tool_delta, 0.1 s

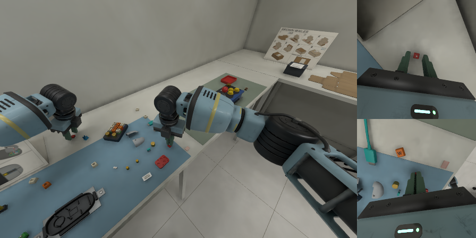R -36 432 324, -3 100 -1, 95 2 -32, 3. L -478 436 369, -35 94 1, 3 0 100, 32. Base. Head 0 43. Camera 458, 0 68 73, 100 0 0

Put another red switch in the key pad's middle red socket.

R500500500500500500501 L499500483 B500500500 E500500
